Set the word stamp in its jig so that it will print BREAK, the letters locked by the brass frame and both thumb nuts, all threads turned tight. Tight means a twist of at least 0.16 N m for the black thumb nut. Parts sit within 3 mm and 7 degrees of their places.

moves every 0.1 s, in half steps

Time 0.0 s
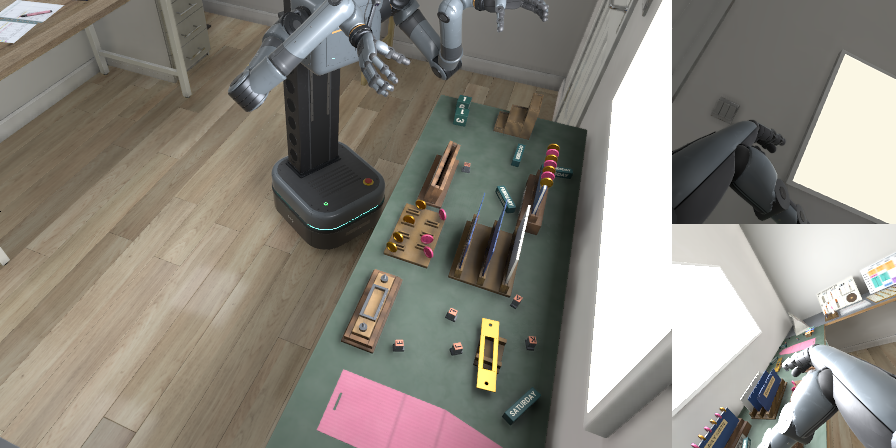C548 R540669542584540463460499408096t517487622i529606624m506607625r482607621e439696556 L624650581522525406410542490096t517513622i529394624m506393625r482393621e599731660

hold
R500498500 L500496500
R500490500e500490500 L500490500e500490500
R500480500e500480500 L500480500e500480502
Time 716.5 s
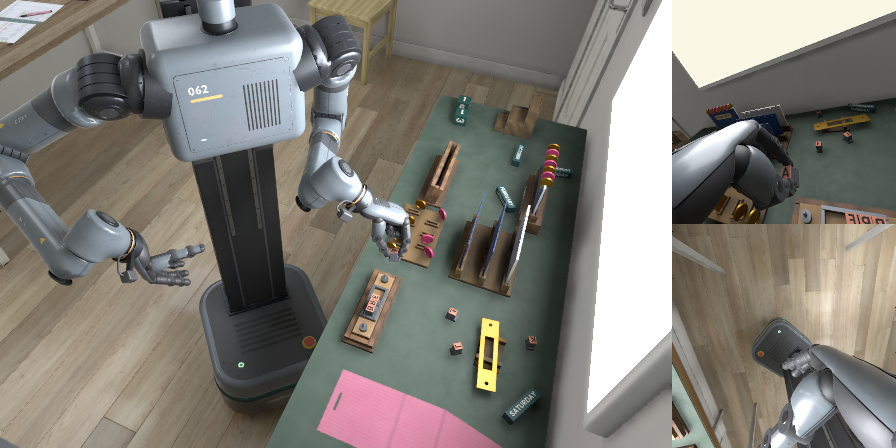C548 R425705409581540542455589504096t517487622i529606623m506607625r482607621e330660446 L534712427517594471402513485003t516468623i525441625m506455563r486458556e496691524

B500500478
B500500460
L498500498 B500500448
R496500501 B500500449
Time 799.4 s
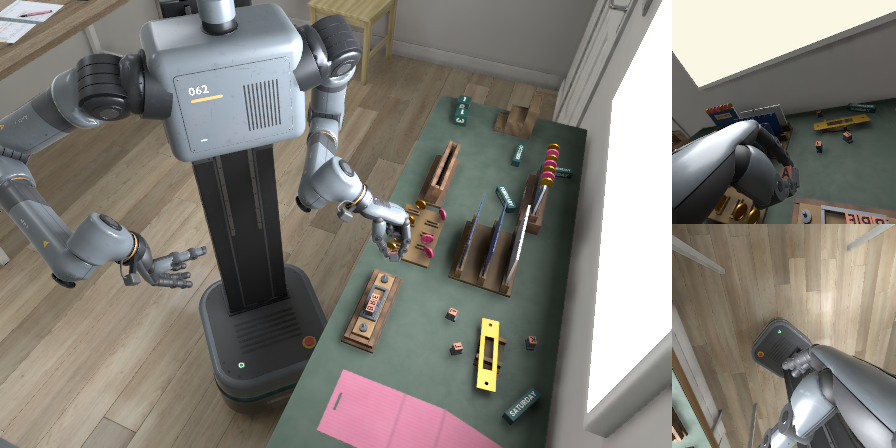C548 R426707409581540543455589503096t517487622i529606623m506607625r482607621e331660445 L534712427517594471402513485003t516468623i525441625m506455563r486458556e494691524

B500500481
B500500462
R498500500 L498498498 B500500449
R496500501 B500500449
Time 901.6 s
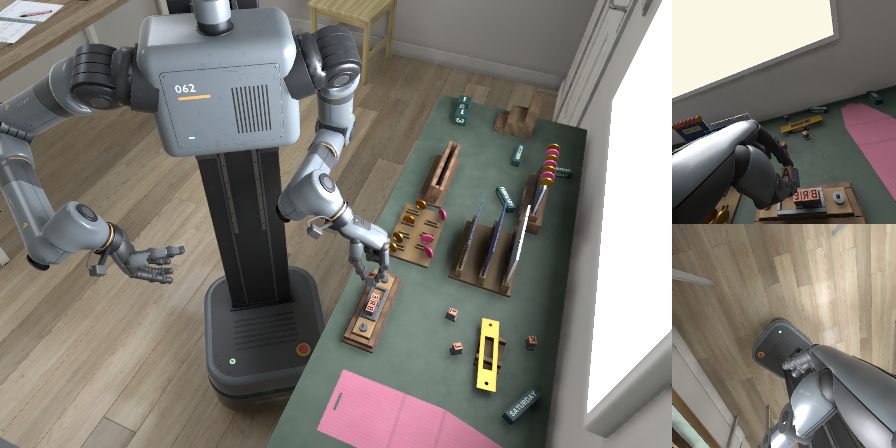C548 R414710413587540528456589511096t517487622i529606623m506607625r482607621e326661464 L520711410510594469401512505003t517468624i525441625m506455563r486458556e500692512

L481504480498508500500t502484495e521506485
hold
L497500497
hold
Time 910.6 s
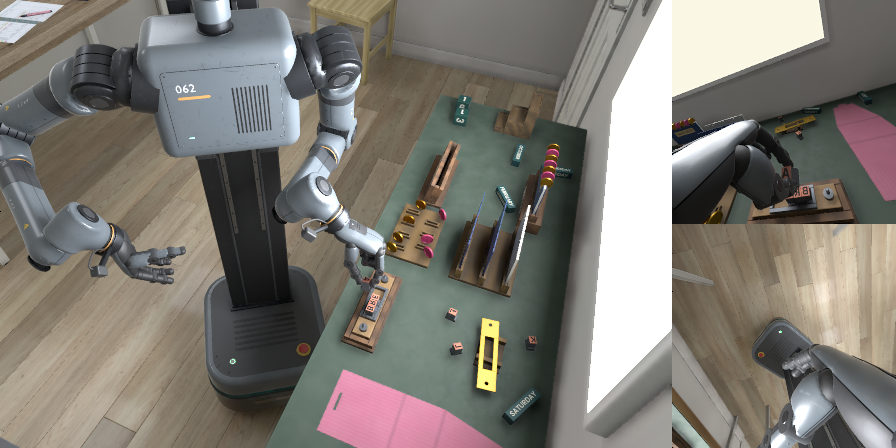C548 R414710412587540528456589511096t517487622i529606623m506607625r482607621e326662464 L518712407509594468401512508003t517468623i525441625m506455563r486458556e501693510

B500500512
B500500529
R502500500 L502500502t503484495 B500500546
B500500553
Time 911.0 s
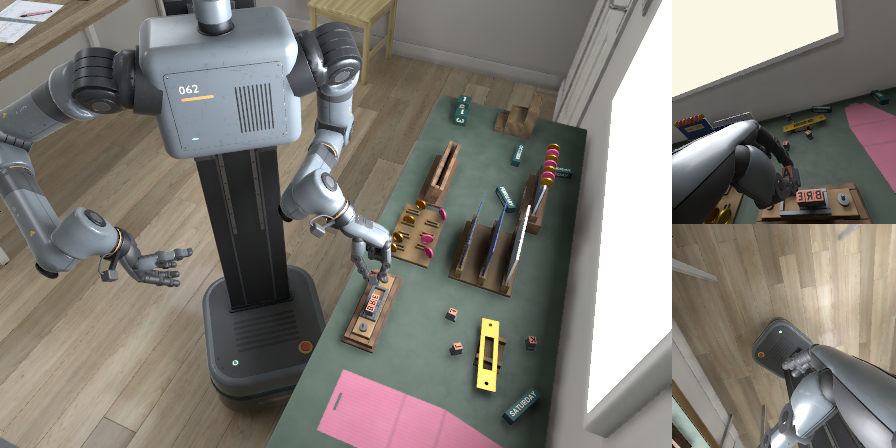C548 R420710411585540535455589508096t517487622i529606623m506607625r482607621e328662455 L523712414511594469401512501004t519468624i525441625m506455563r486458556e499693515

B500500547
B500500531
B500500512
hold
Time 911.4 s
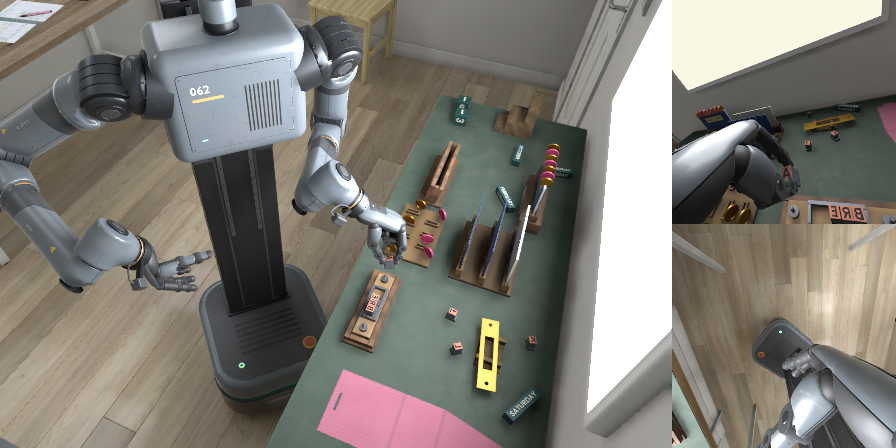C548 R428710409581540543454589503096t517487622i529606623m506607625r482607621e332662443 L531712423514594470401512490004t518468624i525441625m506455563r486458556e496693521

L498500498
Lt502484495
hold
hold
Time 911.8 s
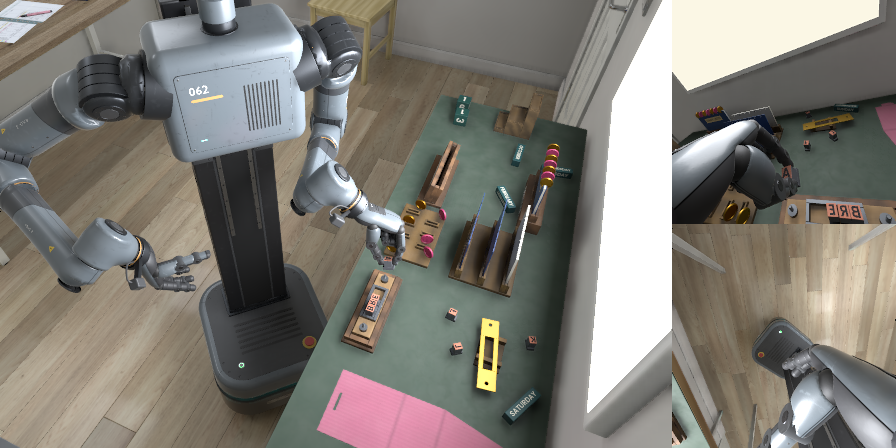C548 R427710409581540543455589503096t517487622i529606623m506607625r482607621e331662444 L530712422514594470401512491003t517468624i525441625m506455563r486458556e496693520

hold
L507498511500496500500
L513496520502494500500
L516498525502492500500
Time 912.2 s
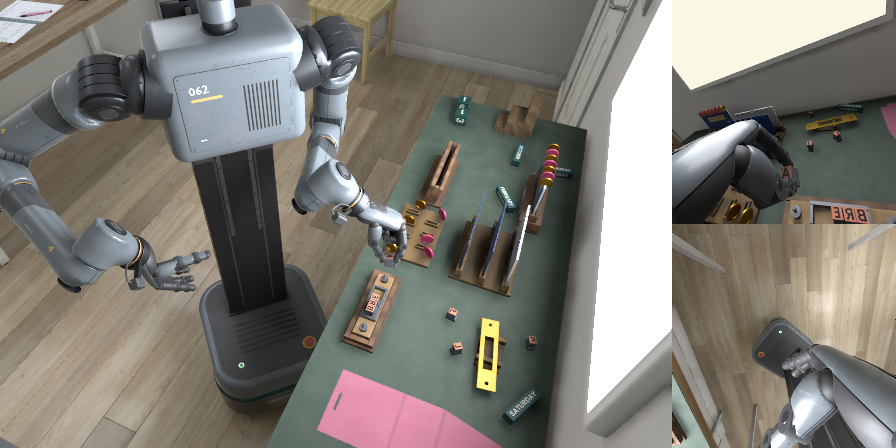C548 R427710409581540543455589503096t517487622i529606623m506607625r482607621e331662444 L532711424515594471401512488003t517468624i525441625m506455563r486458556e496693522

L514502524500492498500
L509502514
L503502505
hold
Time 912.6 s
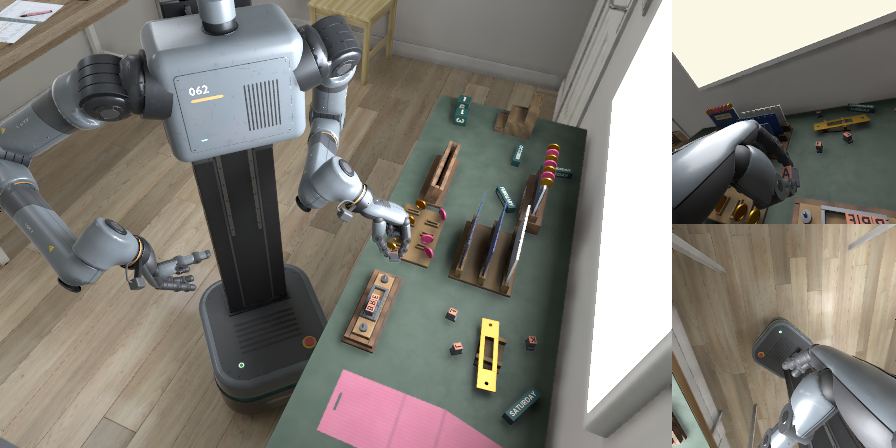C548 R427710409581540543455589503096t517487622i529606623m506607625r482607621e331662444 L534712427517594471402513485003t517468624i525441625m506455563r486458556e495691524

hold
B500500499
B500500489
B500500471
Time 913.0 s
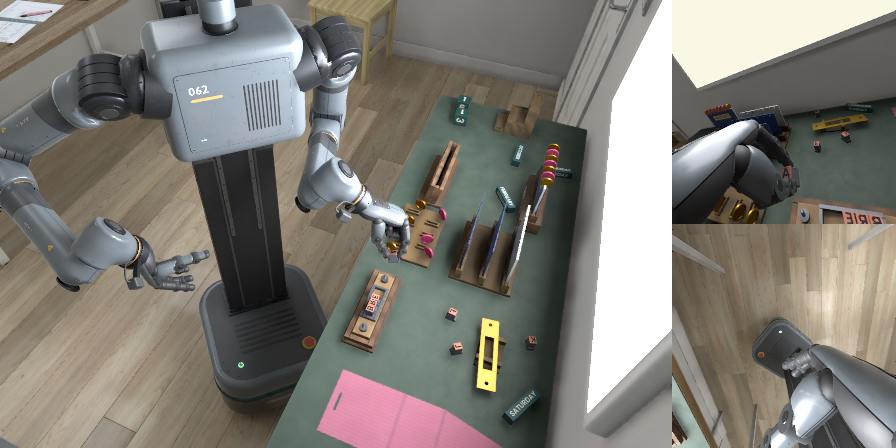C548 R426710409582540541455589504096t517487622i529606623m506607625r482607621e331662445 L533712426516594471402513487003t517468624i525441625m506455563r486458556e495691524

R498500500 B500500454
L498498498 B500500447
B500500452
B500500467
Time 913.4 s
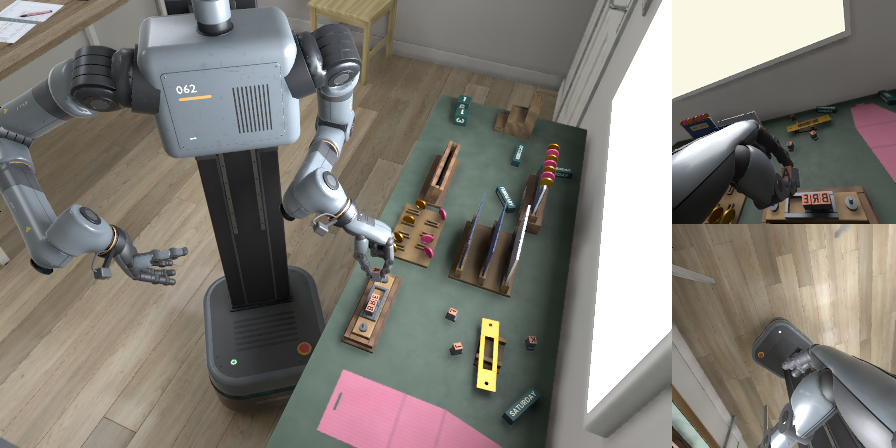C548 R414710412587540529456589511096t517487622i529606623m506607625r482607621e326662461 L522712412512594469401513502003t517468624i525441625m506455563r486458556e500692515

B500500487
R504500499
hold
hold
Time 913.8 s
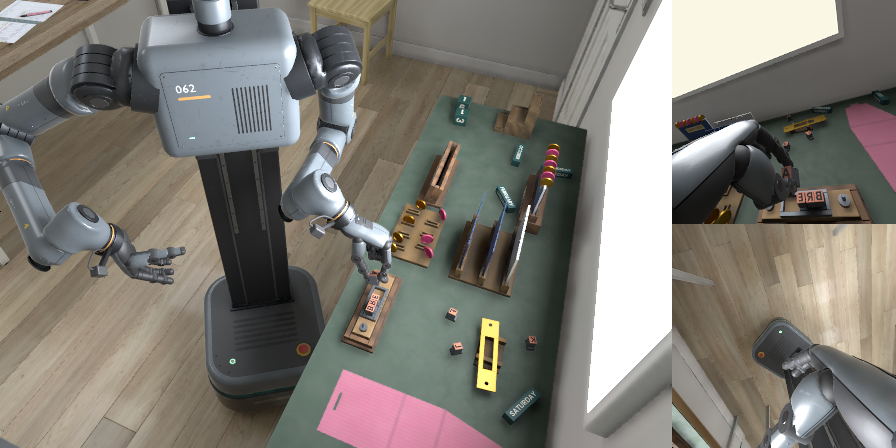C548 R414710412587540528456589511096t517487622i529606623m506607625r482607621e326662464 L522712412512594469401513503003t517468624i525441625m506455563r486458556e501692514

L500500502
hold
hold
hold
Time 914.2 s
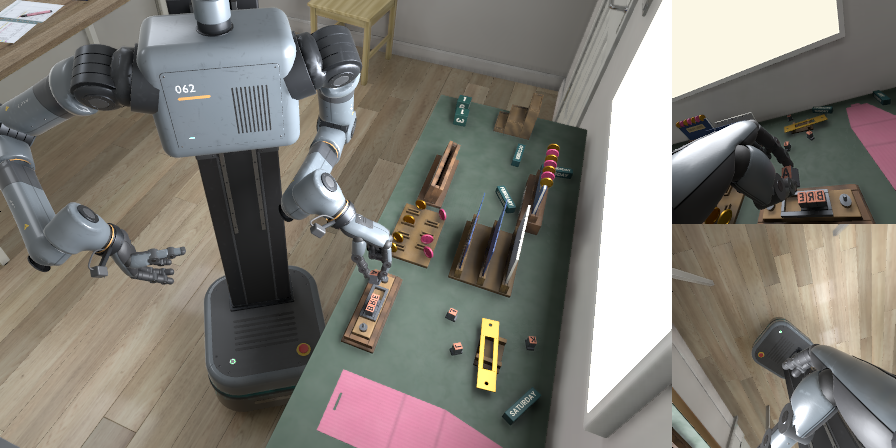C548 R414710412587540528456589511096t517487622i529606623m506607625r482607621e326662464 L522712412512594469401513502003t517468624i525441625m506455563r486458556e501691514

L492498492500504502500
L484496483500506502500
L481498478500506500500
L481502480500508500500
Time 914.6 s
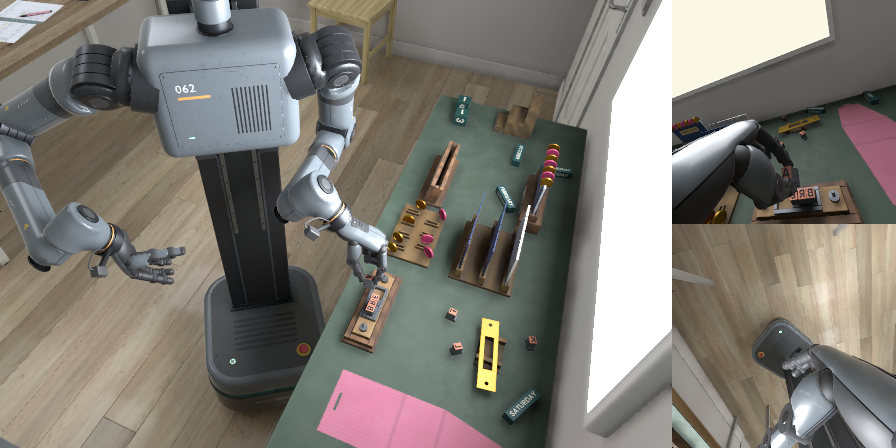C548 R414710412587540528456589511096t517487622i529606623m506607625r482607621e326662464 L519711408510594468401513507003t517468624i525441625m506455563r486458556e501693511

L489504488
hold
hold
hold
B500500502
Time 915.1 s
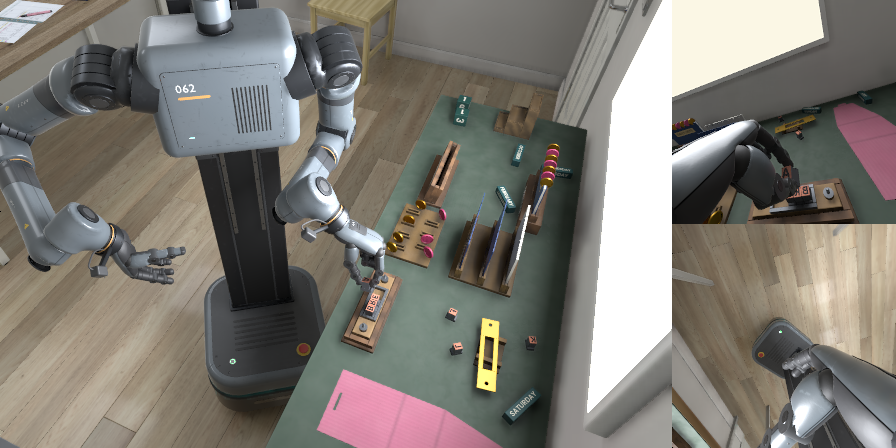C548 R414710412587540528456589511096t517487622i529606623m506607625r482607621e326662464 L518712407509594468401512508003t517468624i525441625m506455563r486458556e501693510

B500500512
B500500529
R502500500 B500500545
L502500502 B500500552
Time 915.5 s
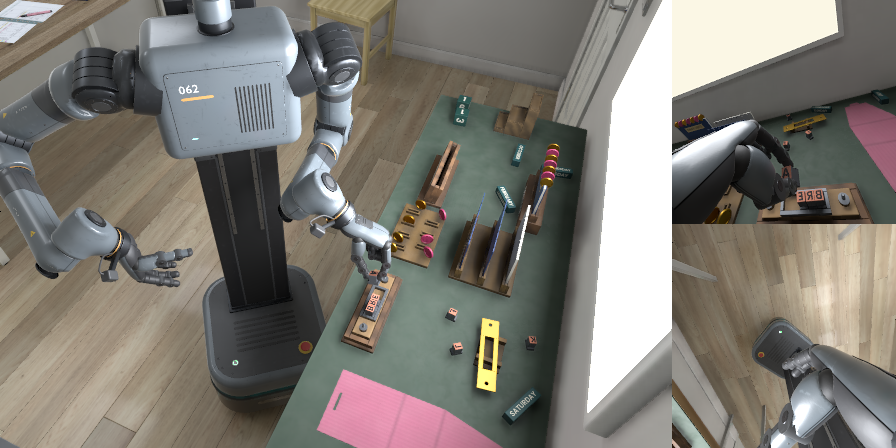C548 R420710411585540534455589508096t517487622i529606623m506607625r482607621e328662455 L523712413511594469401512501003t517468624i525441625m506455563r486458556e499693515

B500500547
B500500532
hold
L498498498
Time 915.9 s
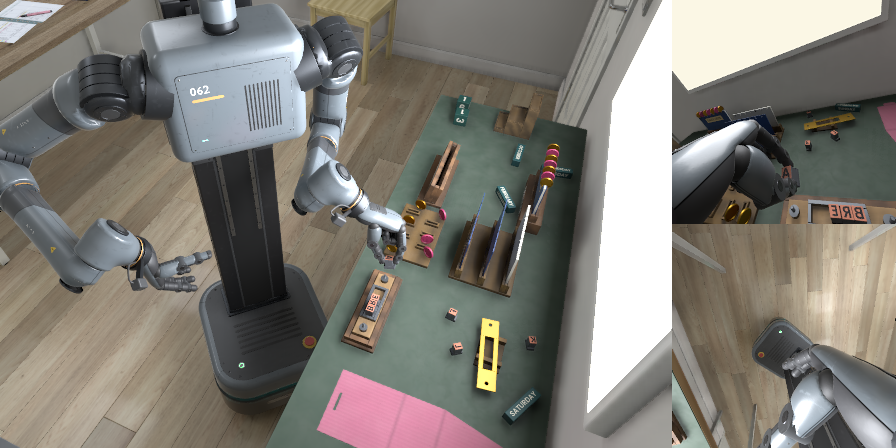C548 R428710409581540543454589503096t517487622i529606623m506607625r482607621e332662443 L531712423514594470401512490003t517468624i525441625m506455563r486458556e495693521

hold
hold
hold
hold
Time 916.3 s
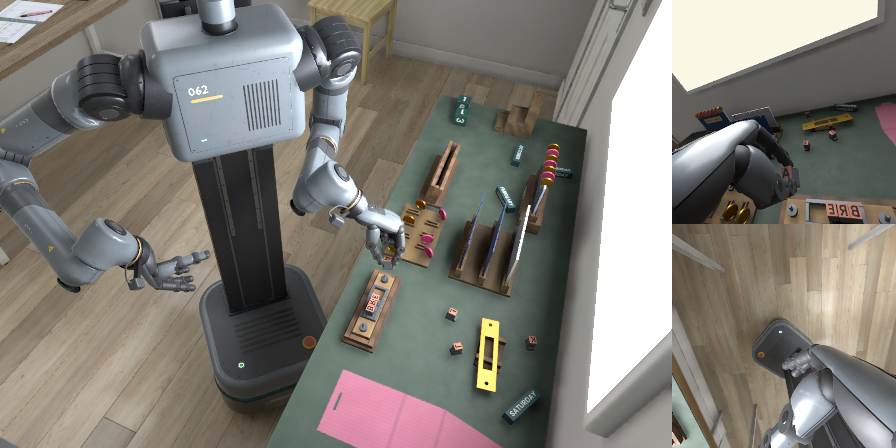C548 R427710409581540543455589503096t517487622i529606623m506607625r482607621e331662444 L530712422514594470401512491003t517468624i525441625m506455563r486458556e495693520

hold
L500500502t502484495i499515494
L507498511500496500500
L513496520500494500500
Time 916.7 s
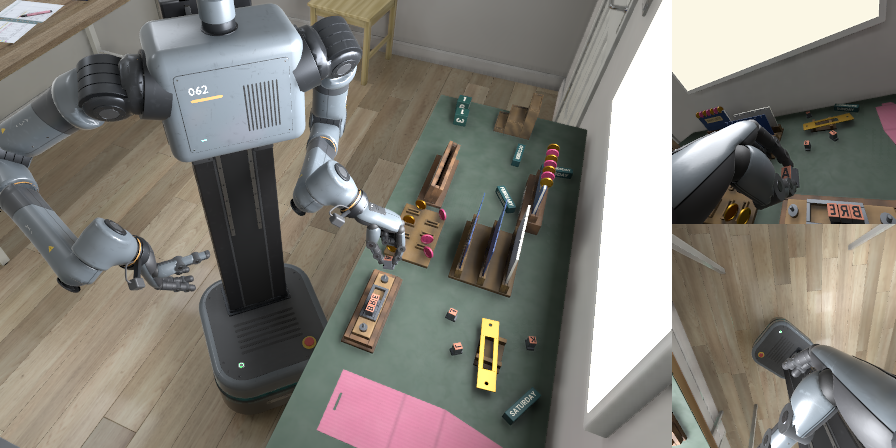C548 R427710409581540543455589503096t517487622i529606623m506607625r482607621e331662444 L531712423515594470401512490003t516468623i525441625m506455563r486458556e495693521

L516500525500492500500
L516504523500492500500
L509502514
hold
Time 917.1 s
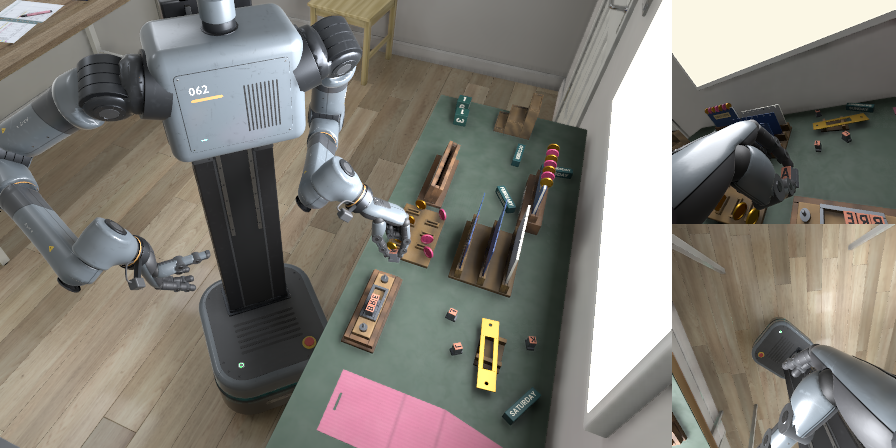C548 R427710409581540543455589503096t517487622i529606623m506607625r482607621e331662444 L534712427516594471402512485003t515468623i525441625m506455563r486458556e494691524

hold
hold
B500500495
B500500481
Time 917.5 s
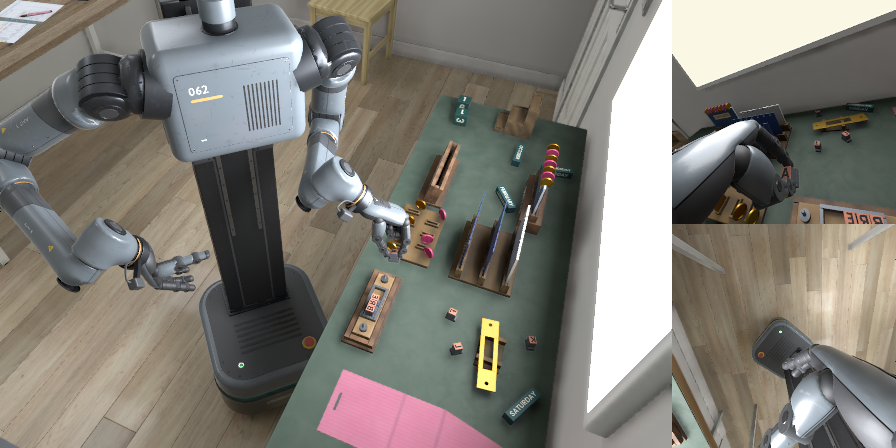C548 R427710409582540542455589504096t517487622i529606623m506607625r482607621e331662445 L533712426516594471402512486003t515468623i525441625m506455563r486458556e494691524

Lt505484495 B500500462
R498500500 L498500498 B500500449
R496500501 B500500448
L498498500500500498500 B500500458
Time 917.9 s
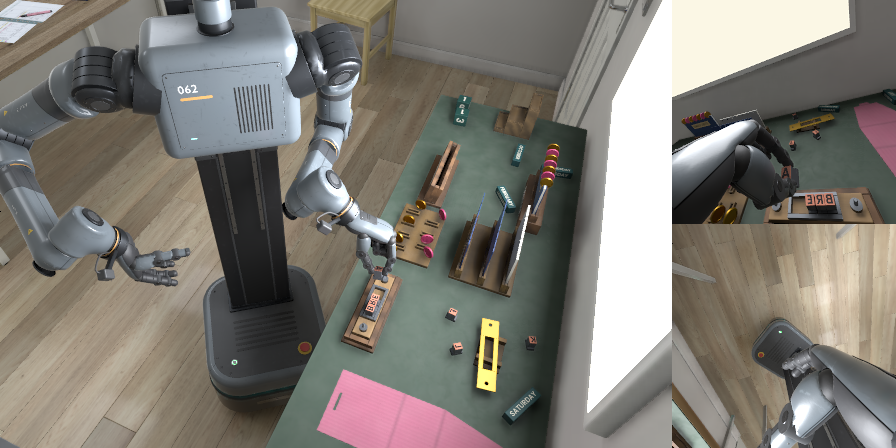C548 R415710412587540530456589510096t517487622i529606623m506607625r482607621e327662460 L523712413512594469401512501003t516468623i525441625m506455563r486458556e499691516

B500500477
hold
R504500499 L504502501
hold
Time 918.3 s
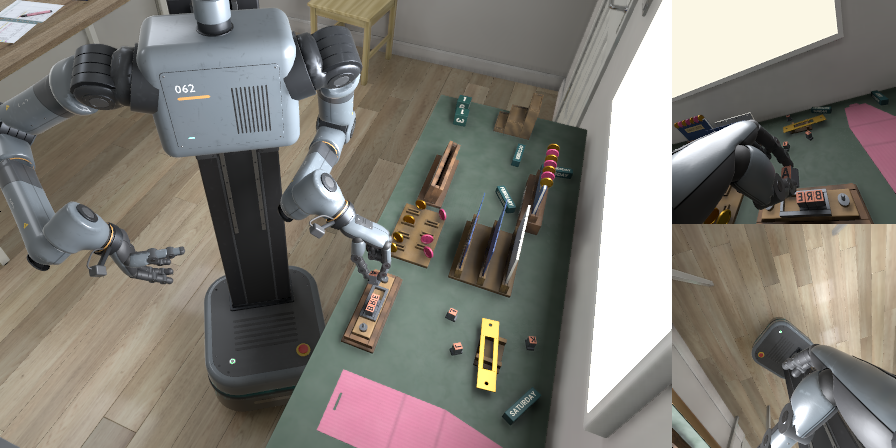C548 R414710413588540528456589511096t517487622i529606623m506607625r482607621e326662465 L522712412511594468401513503003t516468623i525441625m506455563r486458556e501691514

hold
hold
hold
hold
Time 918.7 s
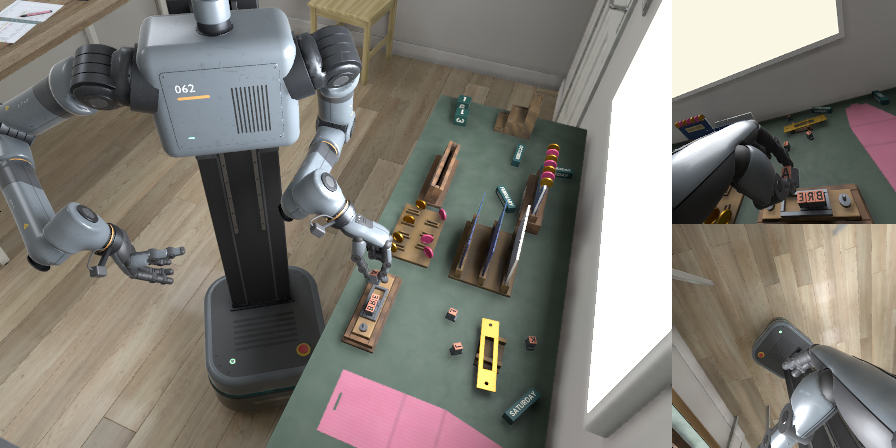C548 R414710413587540528456589511096t517487622i529606623m506607625r482607621e326662464 L522712412511594468401513503003t516468623i525441625m506455563r486458556e500691514

L494498491500504502500
L484496483502506502500
L481498478500506500500e514510478
L481504480498506500500e519506483
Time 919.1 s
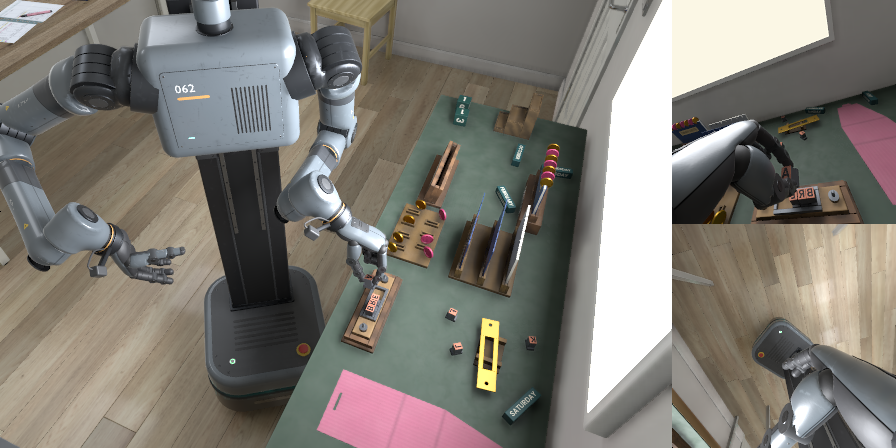C548 R414710412587540528456589511096t517487622i529606623m506607625r482607621e326662464 L519711408510594468401512507003t516468623i525441625m506455563r486458556e502693511

L489504488
L497500497500502500500
hold
hold
B500500502
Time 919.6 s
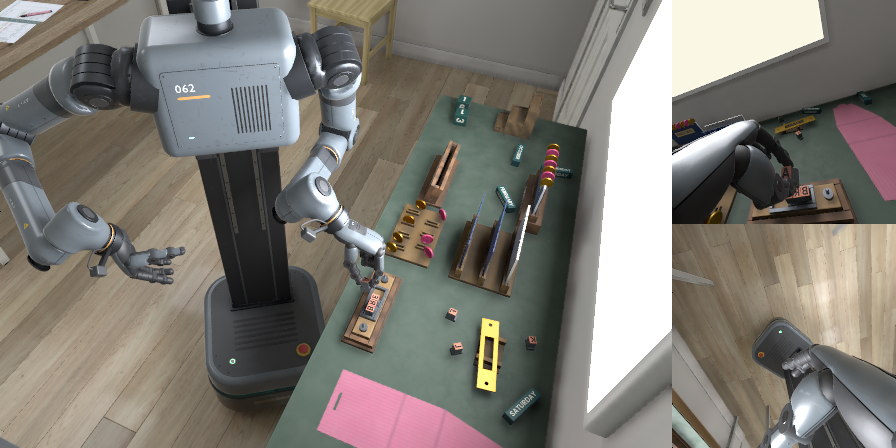C548 R414710413587540528456589511096t517487622i529606623m506607625r482607621e326662464 L518712407509594468401512508003t516468623i525441625m506455563r486458556e503693510

B500500512
B500500529
R502500500 L502500502 B500500546
B500500553
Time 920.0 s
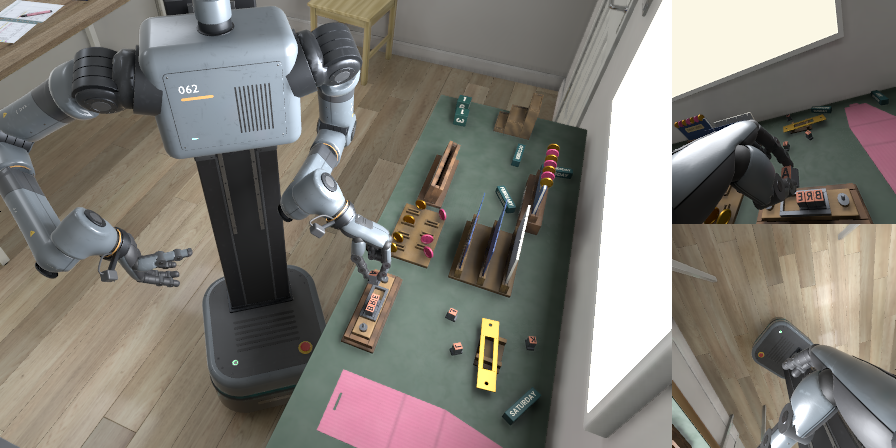C548 R419710411585540534455589508096t517487622i529606623m506607625r482607621e328662456 L523712413512594469401512501003t516468623i525441625m506455563r486458556e501693515

B500500547
B500500531
B500500512
L496500499
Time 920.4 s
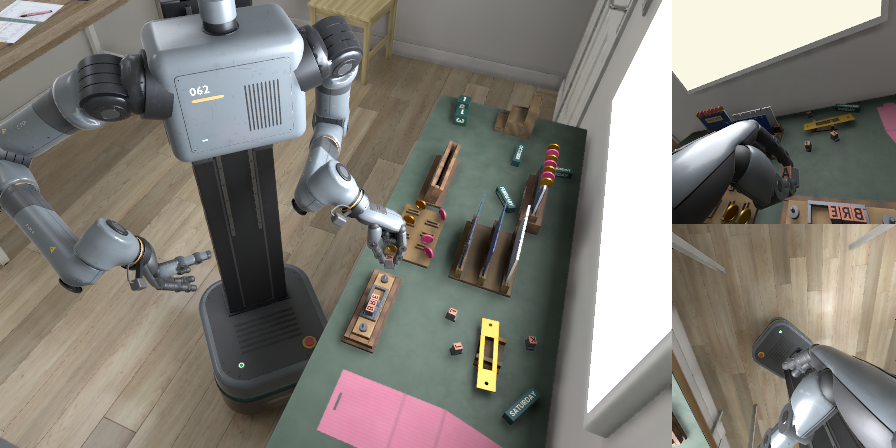C548 R428710409581540543455589503096t517487622i529606623m506607625r482607621e332662444 L531712423515594470401512490003t516468623i525441625m506455563r486458556e497693521

hold
L500500500
hold
hold
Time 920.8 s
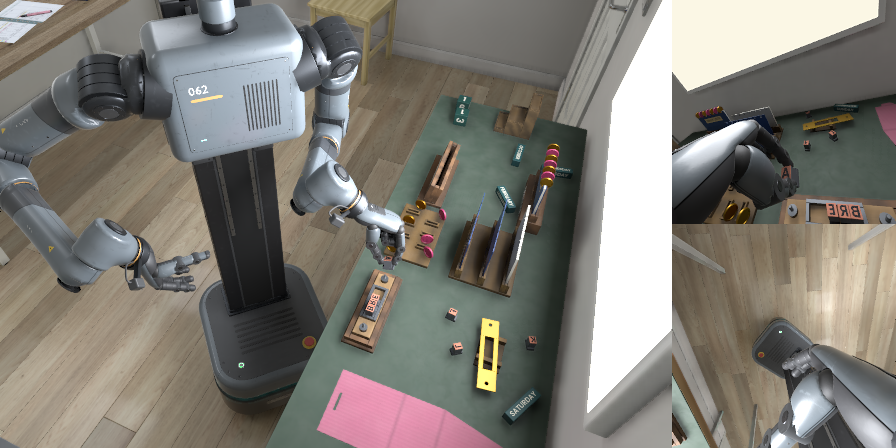C548 R427710409581540543455589503096t517487622i529606623m506607625r482607621e331662444 L530712422514594470401512491003t516468623i525441625m506455563r486458556e497693521

hold
L500500502
L506498509500496500500
L513496520500494500500
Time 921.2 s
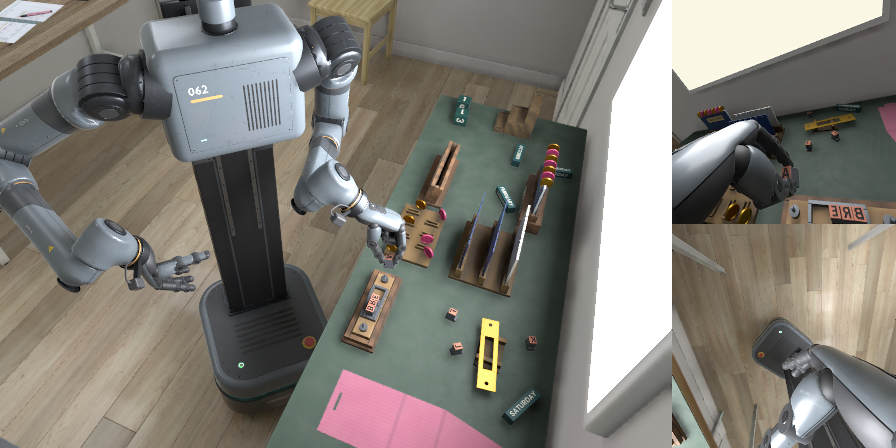C548 R427710409581540543455589504096t517487622i529606623m506607625r482607621e331662444 L531712423515594470401512489003t516468623i525441625m506455563r486458556e497693521

L516498525500492500500
L516502523500492500500
L509502514
hold
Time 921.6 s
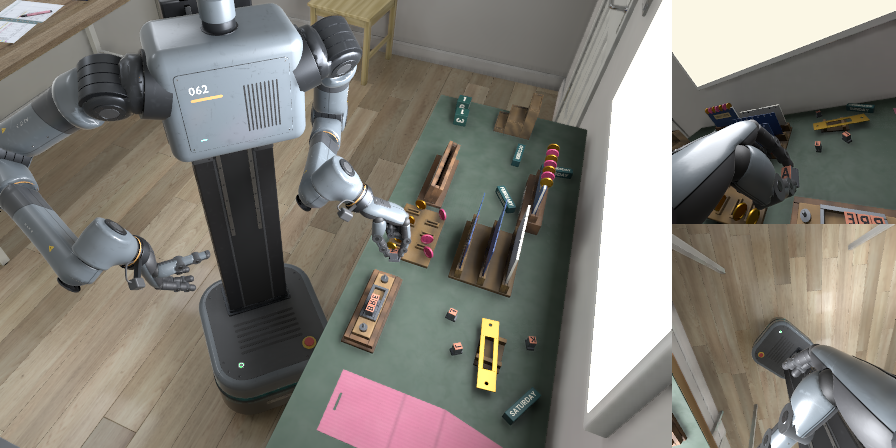C548 R427710409581540543455589503096t517487622i529606623m506607625r482607621e331662444 L534712427516594471402512485003t516468623i525441625m506455563r486458556e496691524

hold
hold
B500500495
B500500481
B500500462
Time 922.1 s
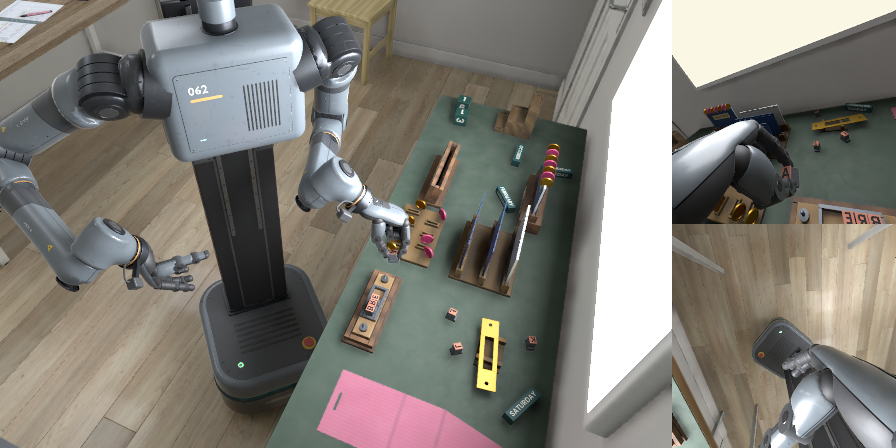C548 R426710409582540541455589504096t517487622i529606623m506607625r482607621e331662446 L533712426516594471402512487003t516468623i525441625m506455563r486458556e497691523

R498500500 L498500498 B500500449
R496500501 B500500448
Lt506484495 B500500460
B500500479
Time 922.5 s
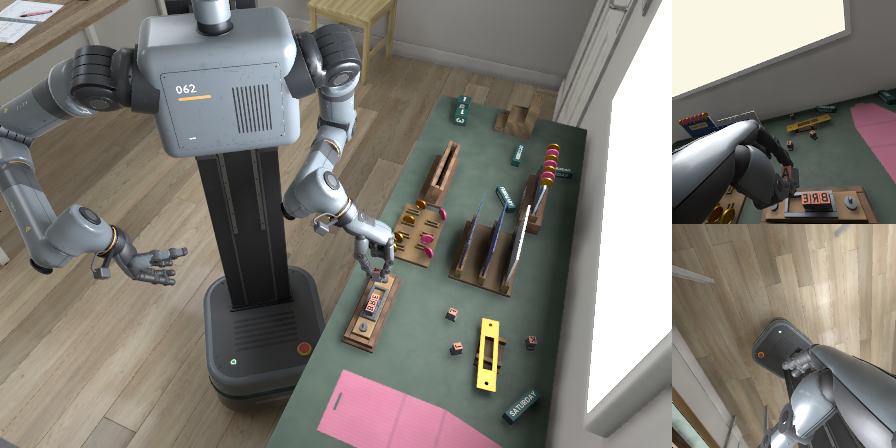C548 R414710412587540528456589511096t517487622i529606623m506607625r482607621e326662463 L522712413511594469401512502003t517468623i525441625m506455563r486458556e502691515

R504500499
L504500501
L502500502
Lt503484495
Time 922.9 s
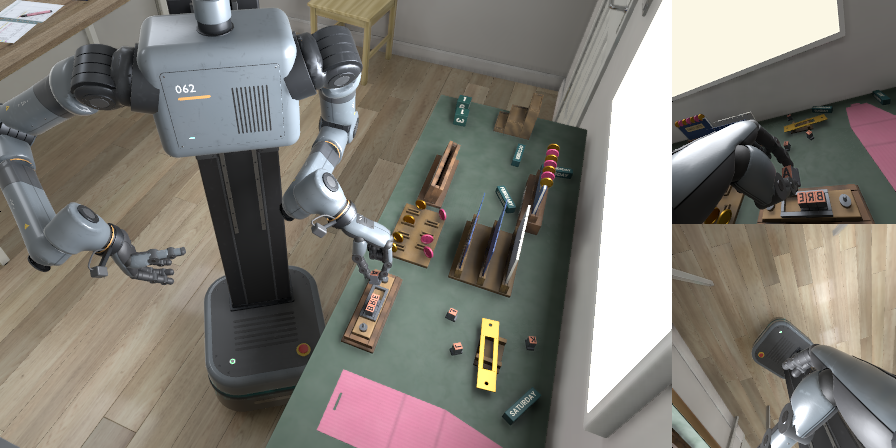C548 R414710412587540528456589511096t517487622i529606623m506607625r482607621e326662464 L522712412511594469401512502004t518468624i525441625m506455563r486458556e502691514

hold
hold
hold
L492498492500504500500
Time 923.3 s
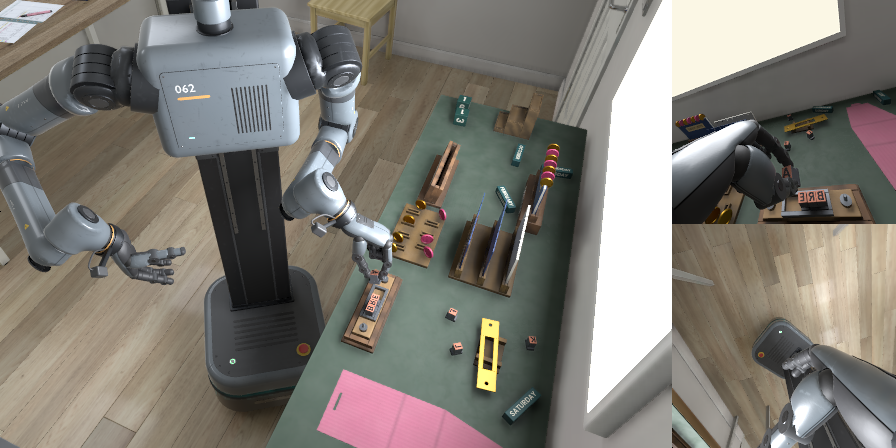C548 R414710412587540528456589511096t517487622i529606623m506607625r482607621e326662464 L522712412511594469401512502004t518468624i525441625m506455563r486458556e502691514

L483496481502506500500
L481500478500506500500t502483495
L481502480498508500500
L487502489
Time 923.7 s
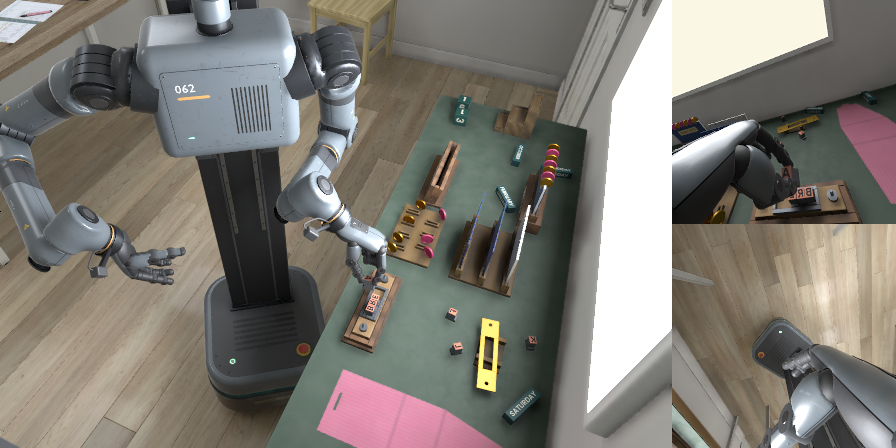C548 R414711412587540528456589511096t517487622i529606623m506607625r482607621e326662464 L518712408509594468401512507003t517468624i525441625m506455563r486458556e502693511

hold
hold
hold
B500500502
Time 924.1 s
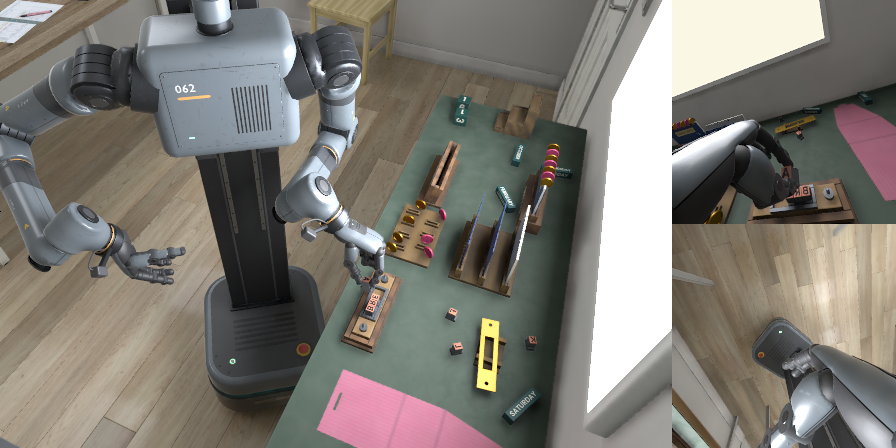C548 R414710412587540528456589511096t517487622i529606623m506607625r482607621e326662464 L518712408509594468401512508003t516468624i525441625m506455563r486458556e502693511

B500500511
B500500529
R502500500 L502500502 B500500546
B500500553
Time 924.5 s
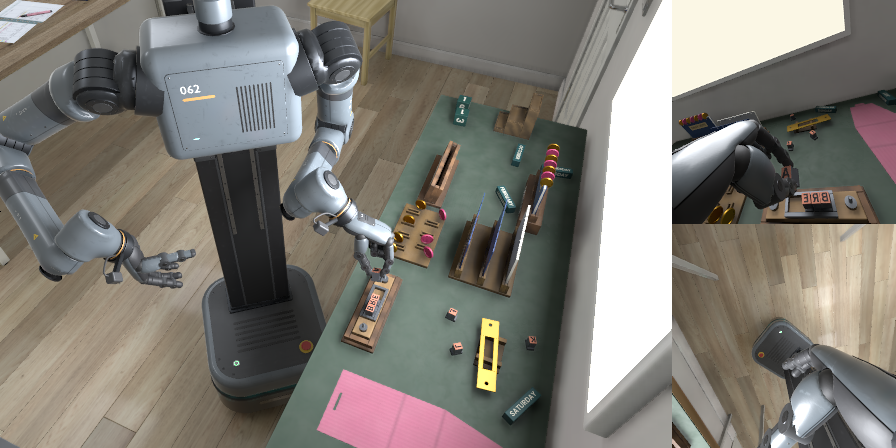C548 R421711410584540536455589507096t517487622i529606623m506607625r482607621e328662455 L525712416512594469401512498003t516468624i525441625m506455563r486458556e500693515

B500500547
B500500531
B500500512
L498500498
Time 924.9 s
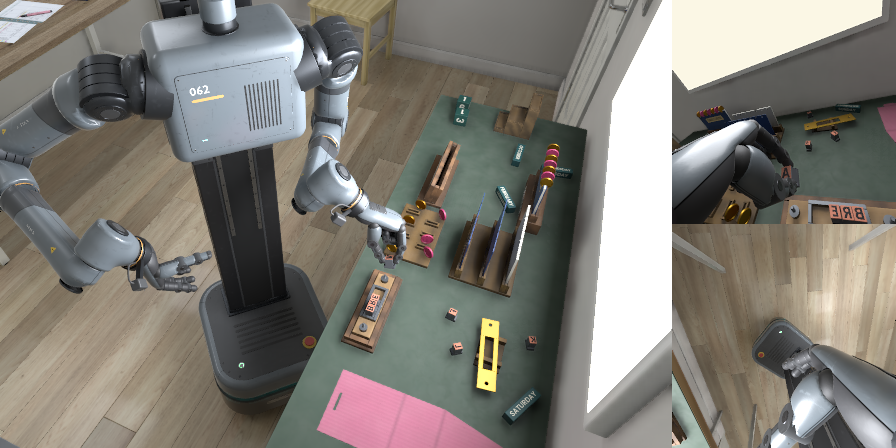C548 R428711409581540543455589503096t517487622i529606623m506607625r482607621e332662443 L531712423515594470401512490003t516468624i525441625m506455563r486458556e496693521

hold
hold
hold
hold
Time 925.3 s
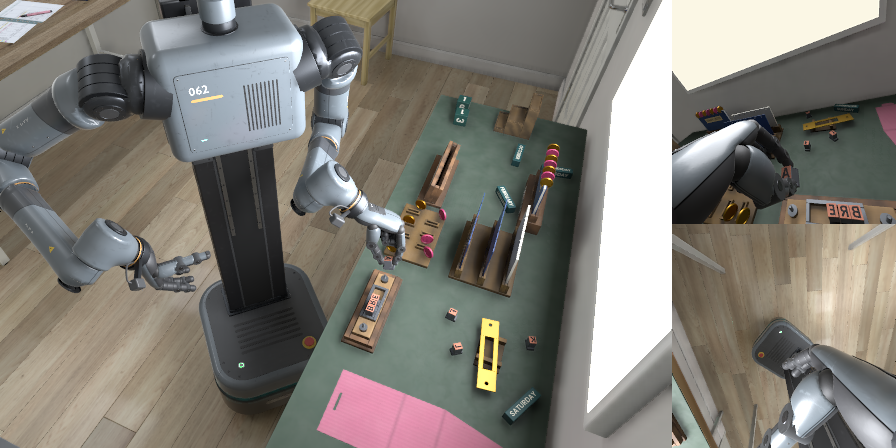C548 R427711409581540543455589503096t517487622i529606623m506607625r482607621e331662444 L530712422515594470401512491003t516468624i525441625m506455563r486458556e497693521

hold
L506498509500496500500
L513496520502494502500
L516498525502492500500
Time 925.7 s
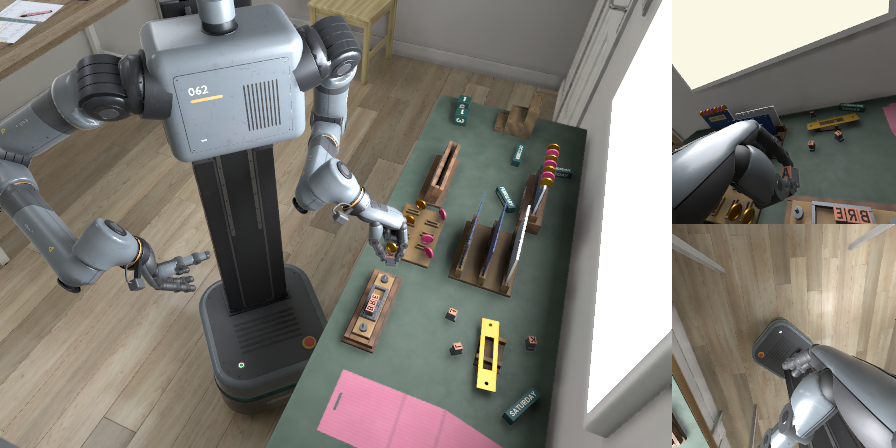C548 R427711409581540543455589503096t517487622i529606623m506607625r482607621e331662444 L532711425515595471401512488003t516468624i525441625m506455563r486458556e496693522

L514502524500492498500
L509502514
hold
L500500500
hold
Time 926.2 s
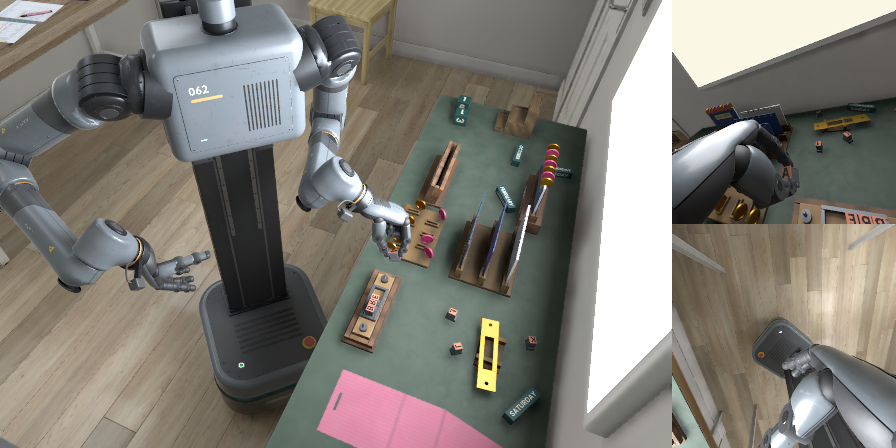C548 R427711409581540543455589503096t517487622i529606623m506607625r482607621e331662444 L534712427517594471402513485003t516468624i525441625m506455563r486458556e495691524

B500500499
B500500488
B500500471
R498500500 B500500453
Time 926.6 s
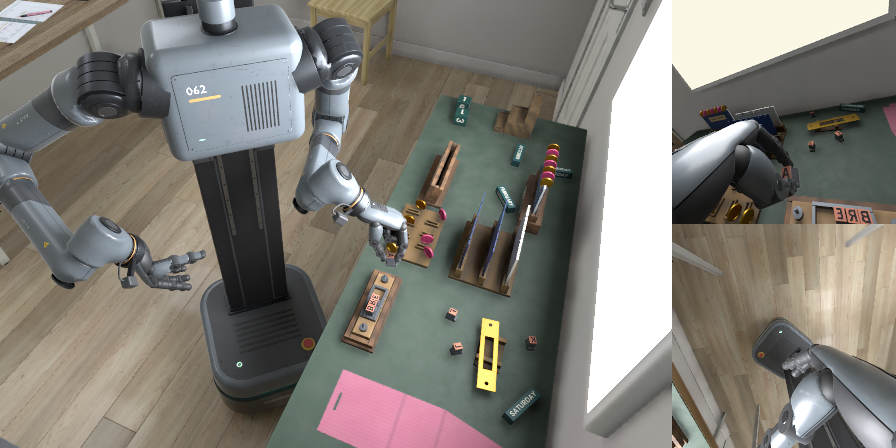C548 R423710410583540538455589506096t517487622i529606623m506607625r482607621e330662448 L531712422515594470401513490003t516468624i525441625m506455563r486458556e497691522

L498500498 B500500447
B500500452
B500500468
hold
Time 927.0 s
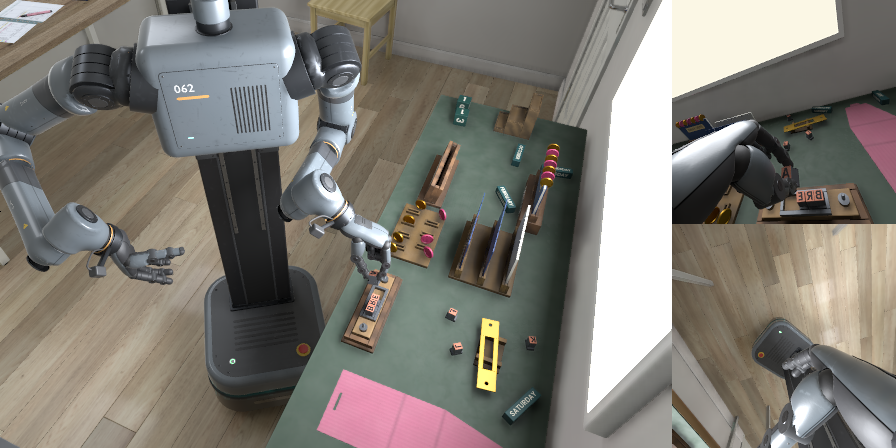C548 R413711413588540527456589512096t517487622i529606623m506607625r482607621e326662464 L521712411511594469401513503003t516468624i525441625m506455563r486458556e502691514

R504500499 L504500501
hold
hold
hold
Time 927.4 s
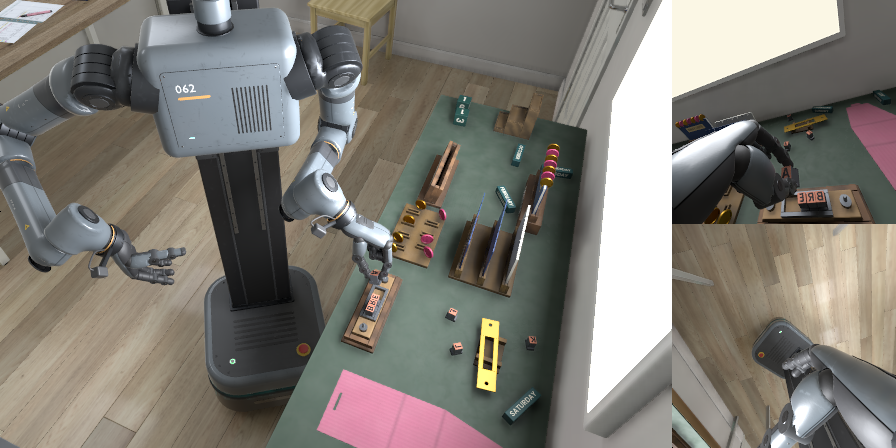C548 R414711412587540528456589511096t517487622i529606623m506607625r482607621e326662464 L522712412511594469401513502003t516468624i525441625m506455563r486458556e502691514

hold
hold
L500500498
L492498492500504500500
L484496483502506502500
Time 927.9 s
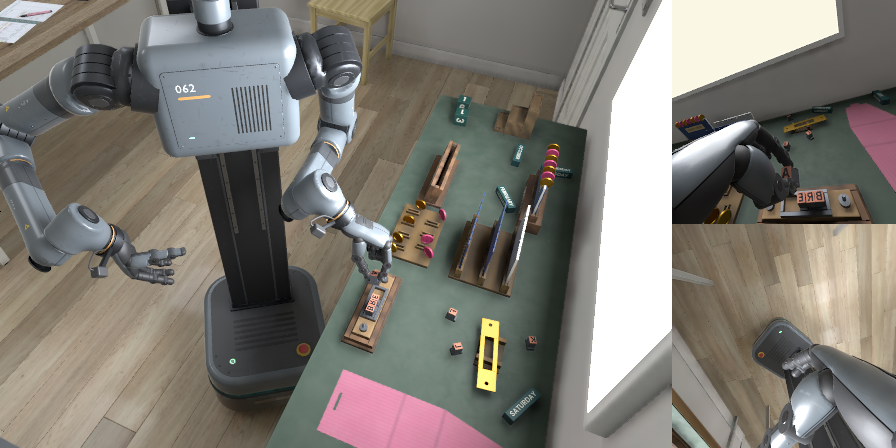C548 R414711412587540528456589511096t517487622i529606623m506607625r482607621e326662464 L522712411511594469401513503003t516468624i525441625m506455563r486458556e502692514

L481500480500508502500
L481504480498508500500
L489502488
L497500497
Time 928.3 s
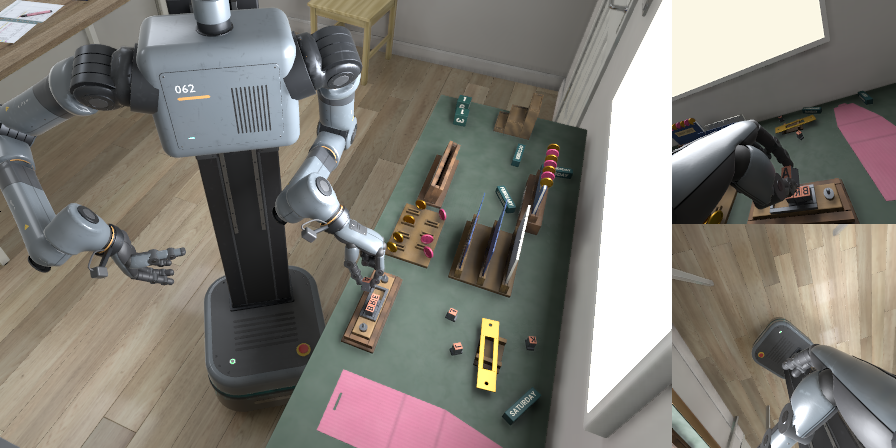C548 R414711412587540528456589511096t517487622i529606623m506607625r482607621e326662464 L518712407509594468401512508003t516468624i525441625m506455563r486458556e501693510

hold
hold
B500500502
B500500512
B500500529
